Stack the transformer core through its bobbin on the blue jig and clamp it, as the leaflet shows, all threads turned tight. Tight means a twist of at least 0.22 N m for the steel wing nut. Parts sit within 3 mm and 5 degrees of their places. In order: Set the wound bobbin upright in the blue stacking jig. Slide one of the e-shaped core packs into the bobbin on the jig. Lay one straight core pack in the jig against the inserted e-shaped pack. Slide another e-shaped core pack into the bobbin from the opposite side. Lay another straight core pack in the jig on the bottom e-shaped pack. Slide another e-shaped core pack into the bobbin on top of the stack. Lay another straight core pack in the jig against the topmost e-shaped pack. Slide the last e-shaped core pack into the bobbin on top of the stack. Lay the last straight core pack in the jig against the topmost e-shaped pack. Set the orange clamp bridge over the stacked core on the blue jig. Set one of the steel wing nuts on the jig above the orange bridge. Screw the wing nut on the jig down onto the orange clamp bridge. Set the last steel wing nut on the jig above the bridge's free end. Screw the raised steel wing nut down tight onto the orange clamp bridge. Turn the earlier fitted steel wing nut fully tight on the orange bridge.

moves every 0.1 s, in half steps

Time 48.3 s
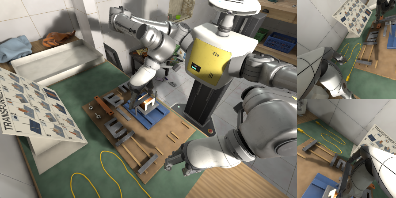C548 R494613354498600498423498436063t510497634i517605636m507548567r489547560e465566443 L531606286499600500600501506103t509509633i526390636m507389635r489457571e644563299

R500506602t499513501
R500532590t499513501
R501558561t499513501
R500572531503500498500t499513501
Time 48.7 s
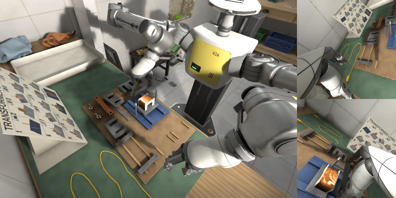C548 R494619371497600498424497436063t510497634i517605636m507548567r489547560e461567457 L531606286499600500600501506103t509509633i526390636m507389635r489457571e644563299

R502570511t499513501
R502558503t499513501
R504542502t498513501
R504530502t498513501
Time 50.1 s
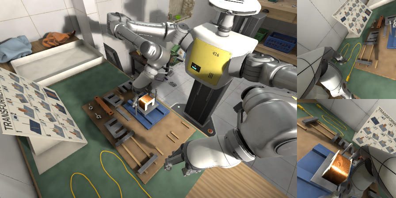C548 R494636372498600500424499436063t510497634i517605636m507548567r489547560e459577455 L531606286499600500600501506103t509509633i526390636m507389635r489457571e644563299

R502508499t498513501
R502506499t498513501
R503504501t498513501
R503502501t498513501i501488502
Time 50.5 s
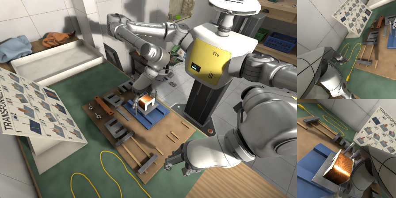C548 R494638371498600499424498435063t510497634i516605636m507548567r489547560e459578454 L531606286499600500600501506103t509509633i526390636m507389635r489457571e644563299

Rt498513501
Rt498513501
Rt498513501
Rt498510501i500491501
Rt499503501i500497501
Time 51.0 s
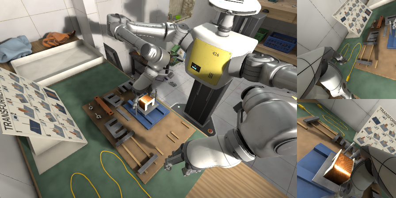C548 R494638371498600500424498435064t510497634i517605636m507548567r489547560e459578454 L531606286499600500600501506103t509509633i526390636m507389635r489457571e644563299

R501496502t500499500i500501500
hold
R502496503i501500500
Rt500500501i500501500
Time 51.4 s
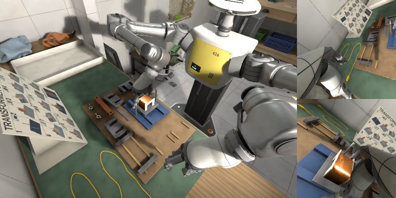C548 R495637371498600499424498435066t509494634i517606636m507548567r489547560e459578454 L531606286499600500600501506103t509509633i526390636m507389635r489457571e644563299

Rt500498500i500504499
Rt500498500i500504499
Ri500502500
Rt500498500m500499505r500498504
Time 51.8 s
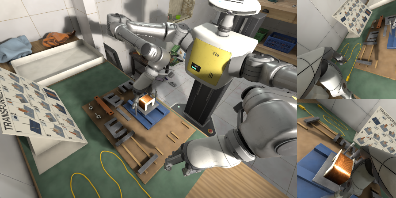C548 R495637371498600499424498435070t509492634i517609635m507548568r489547560e459577454 L531606286499600500600501506103t509509633i526390636m507389635r489457571e644563299

Ri500501500m500499506r500499505
Rm500500507r500499506
R501500502i499501500m500500507r500499506
Rm500500506r500499505
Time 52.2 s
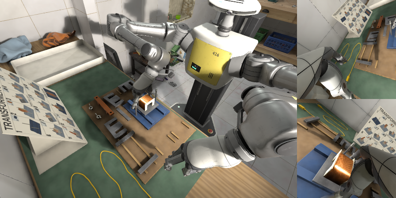C548 R495637371498600499424498435071t509491633i516610635m507547577r489544568e459578454 L531606286499600500600501506103t509509633i526390636m507389635r489457571e644563299

Rr500499504
Ri500501500m500500502r500499502
hold
R499490503 L494500509500498500500t501496500i500501500m500503500
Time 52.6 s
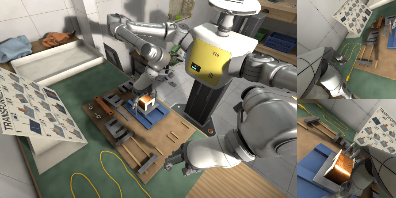C548 R495637371498600500424498435071t509491633i516610635m507547580r489543571e459578454 L531606286499600500600501506102t509508634i526390636m507389635r489457571e644563299

R499476506 L483506518500494500500t501493500i500504500m500507500
R493460511 L467512530500490500500t502490500i500507499m500510500
R484450520 L452516540498486501500t502490500i500505498m500510500
R471444533 L439520550498484501500t501495500i500503498m500505500
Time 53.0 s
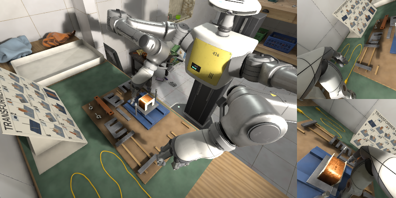C548 R492629373498600499424498435072t509491633i516611635m507547580r489543571e459574457 L523610292499600500599501515080t511496634i525400636m507400635r489457571e638564298

R460442549502500499500 L429526559498480501500t501496500i500501499m500505500e429498495
R450442560 L421530566498478501500i500504500
R445444566 L419530570498476501500t500495500i500503500m500502500
R445446566501500497500 L419532570498476501500t501487500i500506500m500505499r500500497
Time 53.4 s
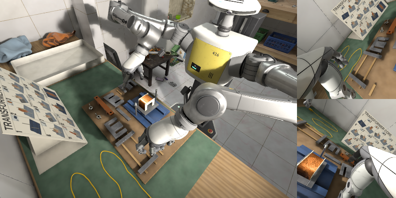C548 R482617386498600500424499435072t509491633i516611635m507547580r489543571e458569475 L507616305500600499595501531072t512492634i525403635m507404635r489457571e622564298

R447448562 L420530567499476503500t500501500i500502500m500501500r501500500
R453452556 L418530566499476503500t499504500r500500501e395510517
R462460548 L418532566499478503500i500499500e390510524
R471468537 L418530566499478503500m500499500
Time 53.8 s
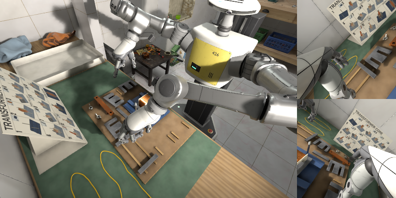C548 R472608396499600500424499435072t509491633i516611635m507547580r489543571e461566493 L489623319499600499589501546072t511493634i525405635m507405635r489457572e600566301

R480478524 L421530566499476503500
R488486515 L422532564498476501500
L425532561498478501500e396520552
L434530556499480503500e408518553
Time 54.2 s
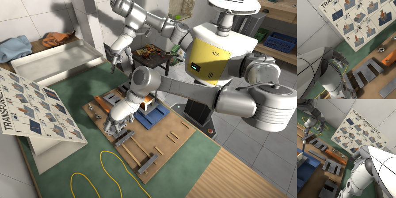C548 R469606399499600500424500435072t509491633i516611635m507547580r489543571e462566498 L472630332499600499580502560072t511494634i525405635m507404635r489457572e578569310

L444526547499484503500
L461524532499488503500
L478524518
L493518507498496501500
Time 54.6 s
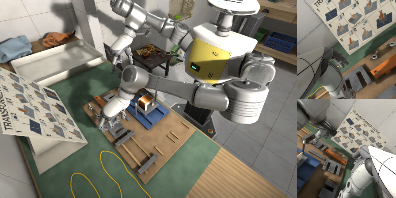C548 R469606399499600500424500435072t509491633i516611635m507547580r489543571e462566498 L464636338498600499575502566072t511494634i525405635m507404635r489457572e567573317

L501508502
L503500501
hold
R503498501
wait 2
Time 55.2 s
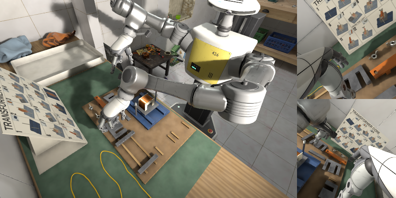C548 R469606399499600500424500435072t509491633i516611635m507547580r489543571e462566498 L464636338498600498574503567072t511494634i525405635m507404635r489457572e566574318

R505498497 L505498497
hold
hold
hold
hold
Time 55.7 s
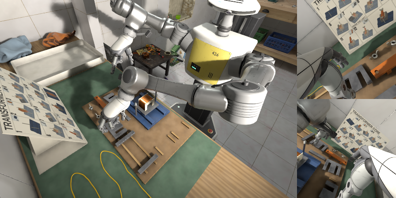C548 R470606399499600500424500435072t509491633i516611635m507547580r489543571e462566498 L464636338498600498574503567072t511494634i525405635m507404635r489457572e566574317

L503510501
L504522500
L504530500
L503530501
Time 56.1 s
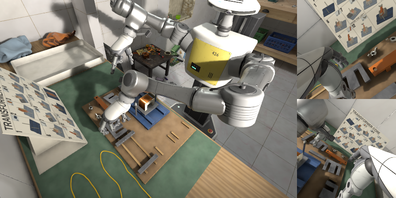C548 R470606399499600500424500435072t509491633i516611635m507547580r489543571e462566498 L465641338498600498574503567072t511494634i525405635m507404635r489457572e566577317

L503524501
L503516498
L503508498
hold
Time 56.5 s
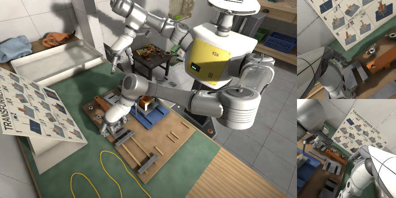C548 R470606399499600500424500435072t509491633i516611635m507547580r489543571e462566498 L465644338498600498574503567073t511494634i525405635m507404635r489457572e565579317

hold
L503502501t501496500i500504500m500503500
Lt501495500i500505500m500505500
Li500505500m500505500
L502502499t501495500i500505500m500505500
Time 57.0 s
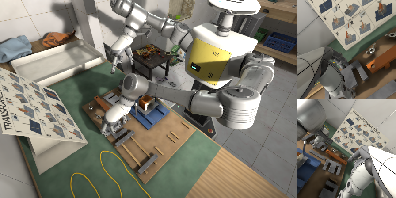C548 R470606399499600500424500435072t509491633i516611635m507547580r489543571e462566498 L465644338498600498574502567067t512493634i525410635m507409635r489457572e565579317

Lt501494500i500505500m500505500
Li500501500m500505500
Li500499500m500499500
Li500499500m500499500
Lt501494500
Lt501494500
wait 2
L502502499501500502500t501493501
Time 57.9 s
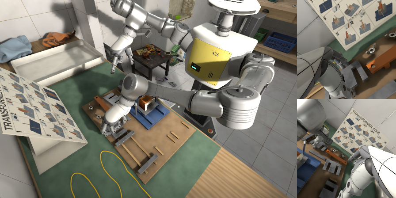C548 R470606399499600500424500435072t509491633i516611635m507547580r489543571e462566498 L465644338498600498574502567065t512492634i525410635m507410636r489457572e565579317

Le498500501
Lt501494500
L502502499498500501500t500499500
Lt500494500i500503500m500503499r500500499
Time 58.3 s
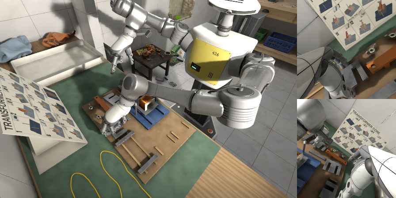C548 R470606399499600500424500435072t509491633i516611635m507547580r489543571e462566498 L465644338498600499575502567065t512492634i525410635m507410636r489457572e565579317

Lt501489500i500505500m500505499r500500497
Lt501483499i500507500m500507499r500500497
Lt501483499r500500497
Lt501484499i499507500m500507499r500500497
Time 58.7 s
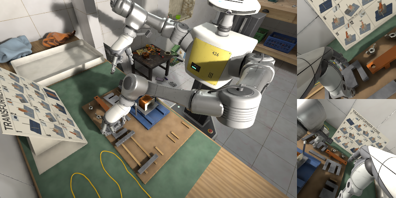C548 R470606399499600500424500435072t509491633i516611635m507547580r489543571e462566498 L465644338499600499575502567060t512489634i526413636m507413635r489456568e565579317

Lt501483499i499508499m500508499r500500497
Lt501483499r500500497
Lt501483499r500499497
Lt501483498r500499497
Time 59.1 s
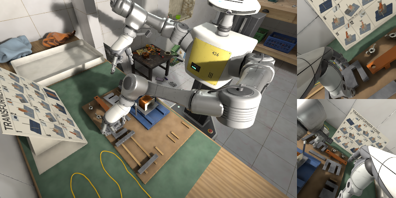C548 R470606399499600500424500435072t509491633i516611635m507547580r489543571e462566498 L465644338499600499575502567059t512490634i525414635m507414635r489456564e565579317

Lt501483498r500499497
L503502505t501483499
L500502512t501483499r500499498
L498502515t501483499
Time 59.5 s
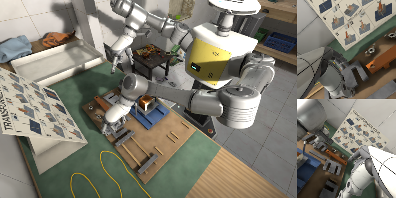C548 R470606399499600500424500435072t509491633i516611635m507547580r489543571e462566498 L464644338499600499575502567059t512489634i525414635m507414635r489455561e565579317

L496502519t501484498r500498499
L497502518t501484498
Lt501484498
Lt500484499
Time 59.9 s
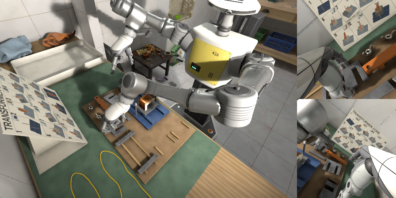C548 R470606399499600500424500435072t509491633i516611635m507547580r489543571e462566498 L464644340498600499575502567059t512489634i525414635m507414635r489453560e564579318

Lt500484499
Lt500486499i500507499
Lt500494500i500503500m500503500
L502500503t500501500i499500500m500499500
Li500499500
L502500503t500501500
Lt500501500i500499500m500499500
Lt500502500i500498500m500498500
Lt499506500i500493500m500493500r500501502
Lt499507500i500493500m500493500r500502505
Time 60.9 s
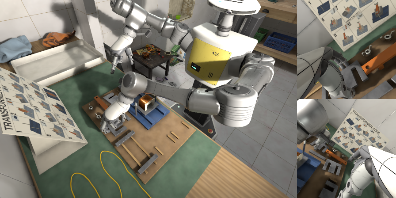C548 R470606399499600500424500435072t509491633i516611635m507547580r489543571e462566498 L464644341498600499575502567065t512491634i525409635m507409636r489453561e564579318

Lt499508500r500501506
Li500499500r500501506
Lt499505500r500501505
R499488506 L503488501t499508500i500496500m500496500r500502504
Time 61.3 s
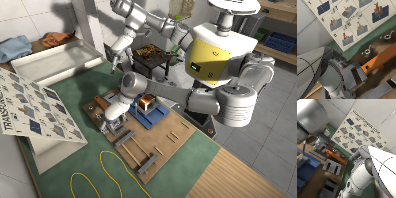C548 R470606399499600500424500435072t509491633i516611635m507547580r489543571e462566498 L463644341498600499575502567076t511496634i525404635m507404636r489455568e564579318

R493476511 L503472501t498510499i500494500m500494500r500501503
R487462520 L503458501500506500500t499504500
R479452527 L503456501500514500500t500497500
R476446529 L502466499500522500500
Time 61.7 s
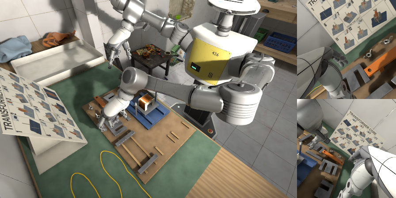C548 R466599403499600500424499435072t509491633i516611635m507547580r489543571e464564502 L463638341498600499578502563088t510503634i525399635m507398636r489456571e565575318

R478448528 L502482496500530500500e518494487
R483458522 L501494494500536500500e519496485
R487470517500502500500 L500496496500538500500
R495482510 L501496497500538500500
